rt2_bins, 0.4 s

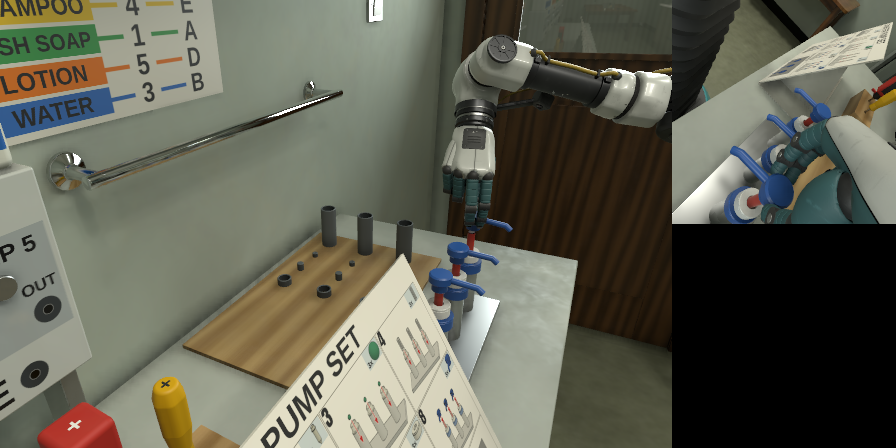R 380 -394 195, 0 0 -100, 3 100 0, 24, tips 16 26 124, 23 65 125, 6 65 125, -10 43 56, -22 42 51. Base. Camera 423 332 515, 23 -87 -43, -97 -24 -3

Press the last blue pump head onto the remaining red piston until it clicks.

0 129 129 126 128 128 134 230 128 128 128 128 128 128 128 128 128 128 128 128 128 128 128 128 128 128
